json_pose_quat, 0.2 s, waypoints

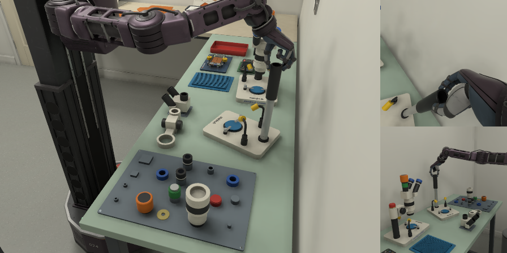R 684 -77 286, 1 -2 -100, 97 26 1, 27, tips 14 18 104, 20 58 105, 5 58 105, -9 36 47, -18 35 43. Base. Camera 672 -918 651, -23 78 -59, 96 28 0
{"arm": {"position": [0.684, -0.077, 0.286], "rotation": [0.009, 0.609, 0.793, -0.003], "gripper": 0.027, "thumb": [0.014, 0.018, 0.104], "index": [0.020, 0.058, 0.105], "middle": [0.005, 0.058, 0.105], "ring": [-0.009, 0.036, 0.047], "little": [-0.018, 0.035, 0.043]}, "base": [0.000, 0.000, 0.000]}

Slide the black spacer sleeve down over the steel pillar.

{"arm": {"position": [0.684, -0.077, 0.276], "gripper": 0.013, "thumb": [0.013, 0.031, 0.101], "index": [0.019, 0.052, 0.104], "middle": [0.006, 0.052, 0.103]}}
